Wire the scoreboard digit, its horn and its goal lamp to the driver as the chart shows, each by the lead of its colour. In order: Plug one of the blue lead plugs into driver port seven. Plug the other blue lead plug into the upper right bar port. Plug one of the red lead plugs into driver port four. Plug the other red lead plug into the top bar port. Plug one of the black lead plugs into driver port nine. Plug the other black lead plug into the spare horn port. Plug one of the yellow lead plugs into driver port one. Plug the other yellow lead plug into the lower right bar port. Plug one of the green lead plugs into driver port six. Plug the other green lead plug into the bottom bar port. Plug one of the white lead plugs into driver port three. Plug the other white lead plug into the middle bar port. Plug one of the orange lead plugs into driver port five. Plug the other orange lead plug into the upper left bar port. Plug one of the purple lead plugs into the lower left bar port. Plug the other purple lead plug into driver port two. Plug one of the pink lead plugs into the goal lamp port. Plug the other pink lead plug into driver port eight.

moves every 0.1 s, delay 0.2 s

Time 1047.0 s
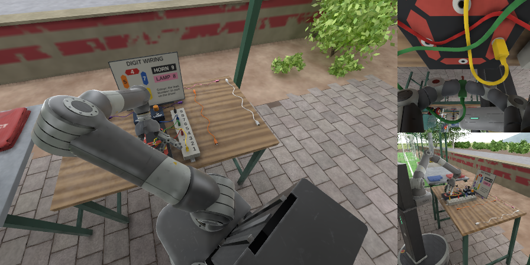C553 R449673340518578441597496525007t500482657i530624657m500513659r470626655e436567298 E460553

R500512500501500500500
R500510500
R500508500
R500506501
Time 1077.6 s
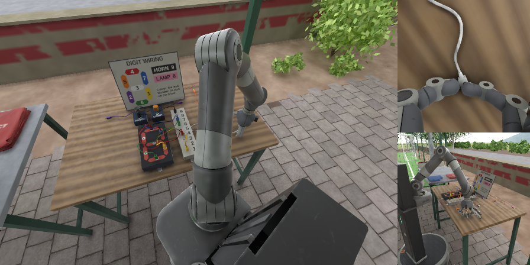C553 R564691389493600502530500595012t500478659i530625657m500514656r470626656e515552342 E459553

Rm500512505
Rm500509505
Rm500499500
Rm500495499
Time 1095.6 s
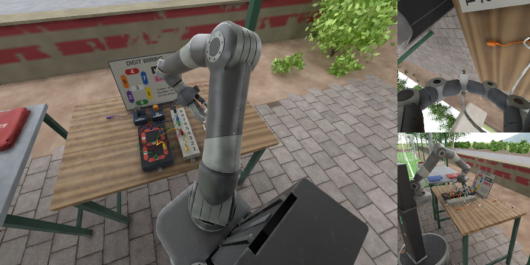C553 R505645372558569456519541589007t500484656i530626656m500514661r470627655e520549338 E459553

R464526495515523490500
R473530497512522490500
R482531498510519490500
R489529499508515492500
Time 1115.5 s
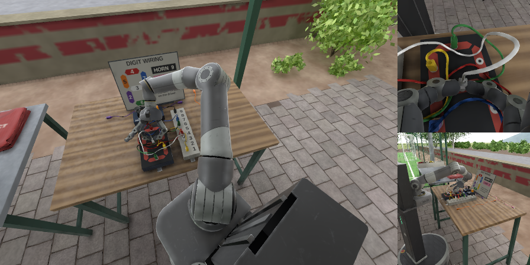C553 R441677364502570428400497494007t500482657i530623658m500513660r470626656e516588366 E459553

R504501494500491500500
R506501490500490500500
R510500486500491500500e501496498
R511500485500495500500e508495498
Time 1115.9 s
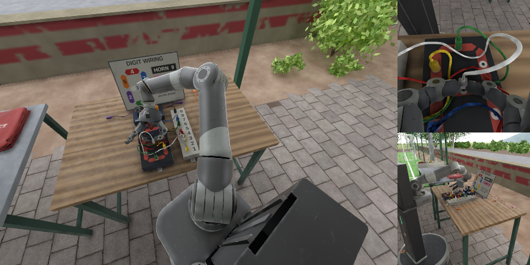C553 R443677362509570429401496483007t500482657i530623658m500513660r470626656e513587365 E460553

R510499487e510495498
R506500493
hold
R497500503
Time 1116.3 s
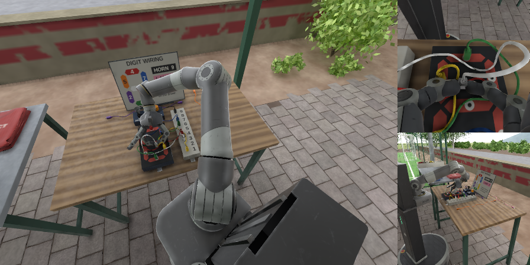C553 R447677356512570430402496479007t500482657i530623658m500513660r470626656e517585365 E459553

R495500506
R494500507
R495500506
R496500506
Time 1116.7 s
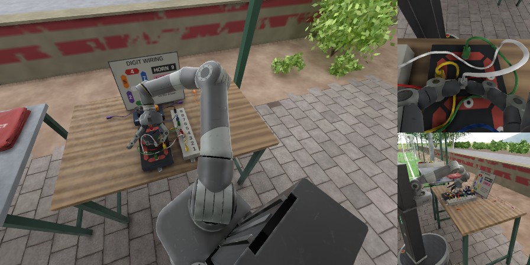C553 R445677358512570429402496479007t500482657i530623658m500513660r470626656e515586365 E460553

R496500506
R496500505
R496500504
R497499504
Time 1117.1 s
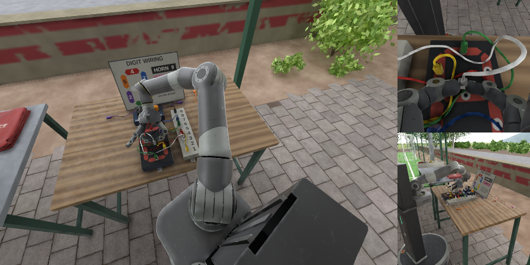C553 R443677361512570429402496479007t500482657i530623658m500513660r470626656e512587366 E459553

R497499505
R497500504
R497500504
R497500503
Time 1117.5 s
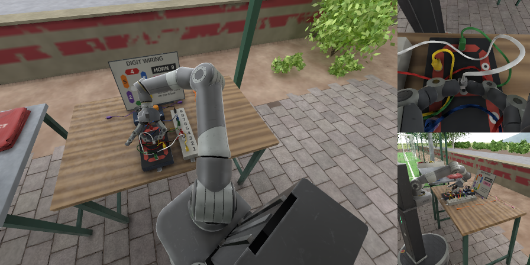C553 R442677363512570429402496479007t500482657i530623658m500513659r470626656e510588366 E459553

R498501502
R499500501
hold
hold
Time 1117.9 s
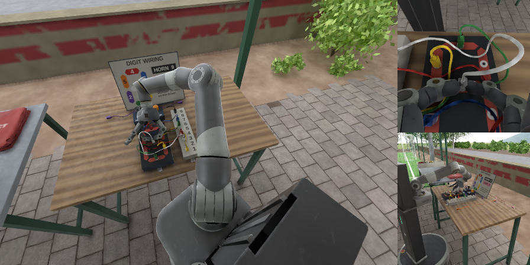C553 R441677364512570429402496479007t500482657i530624658m500513660r470626656e509588366 E459553

hold
R500500500503504500500
R500499500505508500500
R501498499507512501500
R501499500509515500500e529486493
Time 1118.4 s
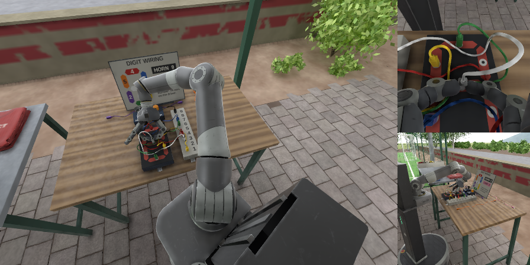C553 R441677364509572432401497485007t500482657i530624658m500513660r470626656e512586365 E460553

R501499500509518500500
R500499501509519499500
R500499500509519498500
R500499500508517499500
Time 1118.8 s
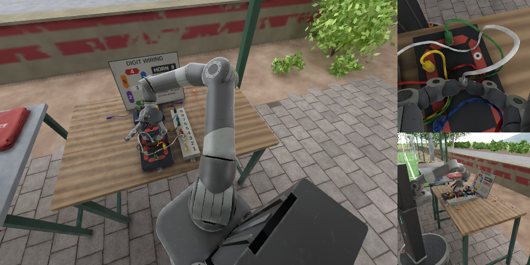C553 R440677364493581442401499511007t500482657i530624658m500513660r470626656e524579361 E459553

R501499500506515499500
R501500500505513498500
R500500500503510498500
R500500500502507499500
